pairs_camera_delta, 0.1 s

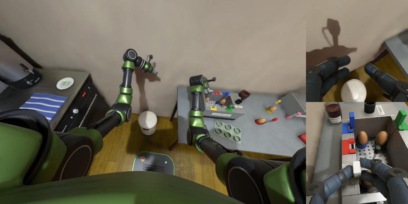R 454 -85 812, 72 48 51, -16 82 -55, 7, tips 0 -13 145, 12 12 146, -12 11 146. L 1 -242 811, 39 0 92, 79 52 -33, 23, tips 0 21 145, 12 -19 147, -12 -20 147. Base. Camera 808, 0 -53 -85

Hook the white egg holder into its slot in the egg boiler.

R: position x=+1 y=+1 z=+1 rotation rx=-0.1 ry=+0.0 rz=+0.1 grip=+5 thumb thumb_x=+0 thumb_y=-3 thumb_z=+0 index index_x=+0 index_y=+3 index_z=+0 middle middle_x=+0 middle_y=+3 middle_z=+0 | L: position x=+0 y=+0 z=+0 grip=+1 thumb thumb_x=+0 thumb_y=+0 thumb_z=+0 index index_x=+0 index_y=+0 index_z=+0 middle middle_x=+0 middle_y=+0 middle_z=+0 | base forward=+0 left=+0 turn_left=+0.0
